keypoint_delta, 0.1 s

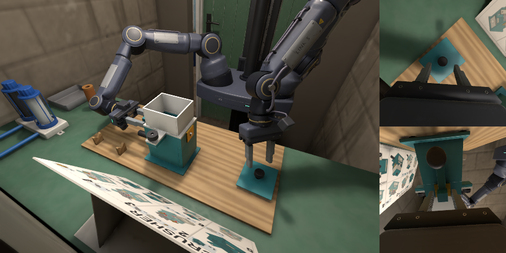R -158 377 501, 89 -1 -46, 46 0 89, 44. L 200 429 355, 8 94 -33, -96 -1 -26, 56. Camera 513, -1 63 77, 100 2 0

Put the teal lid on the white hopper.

R500500500500500500500500500 L501504498502499501503498500
